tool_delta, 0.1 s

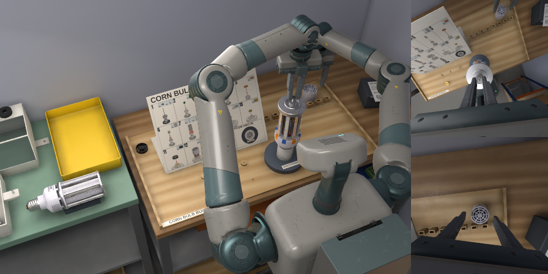R 403 1388 1476, 0 100 0, 99 0 12, 81. L 263 1123 1148, 0 100 0, 99 0 12, 17. Base. Camera 1468, -2 76 65, 100 2 0

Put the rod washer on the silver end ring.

R500500500 L500500507500500500495 B500500500
